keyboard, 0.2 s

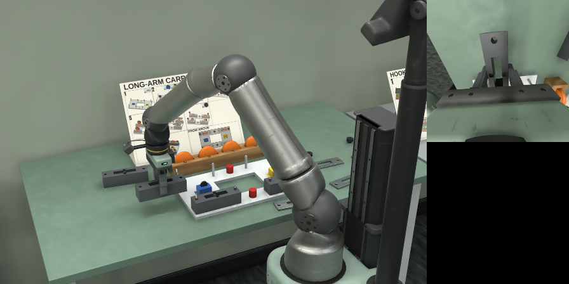R -181 874 1454, 0 100 0, -39 0 92, 42. Base. Camera 959, -1 45 89, 100 3 0

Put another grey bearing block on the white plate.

> d22 r13 w35 x10
